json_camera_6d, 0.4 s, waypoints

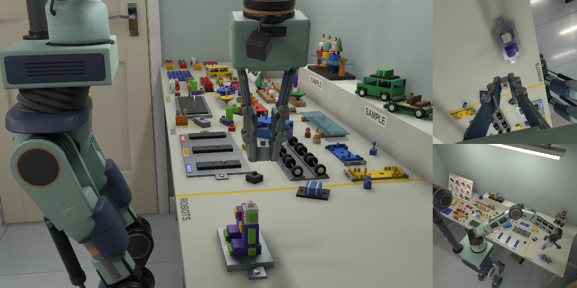R 66 2 674, 1 89 46, -100 3 -4, 18. Base. Camera 349, -1 -95 -32
{"arm": {"position": [0.066, 0.002, 0.674], "rotation": [0.044, 0.458, -0.888, -0.999, 0.028, -0.035], "gripper": 0.018}, "base": [0.000, 0.000, 0.000]}

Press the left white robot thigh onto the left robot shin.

{"arm": {"position": [0.039, 0.055, 0.647], "rotation": [0.133, 0.450, -0.883, -0.991, 0.056, -0.121], "gripper": 0.009}, "base": [0.000, 0.000, 0.000]}
